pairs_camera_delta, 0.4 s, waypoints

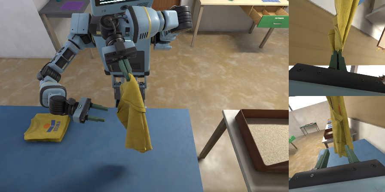R -188 85 786, 97 21 10, -10 76 -64, 50. L -51 -64 568, 37 89 -27, 92 -30 25, 2. Base. Camera 1000, 0 -65 -76

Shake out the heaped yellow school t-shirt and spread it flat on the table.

R: position x=+10 y=+12 z=-3 rotation rx=-0.3 ry=-1.0 rz=-2.0 | L: position x=+0 y=+0 z=+0 rotation rx=+0.0 ry=+0.1 rz=+0.0 grip=-2
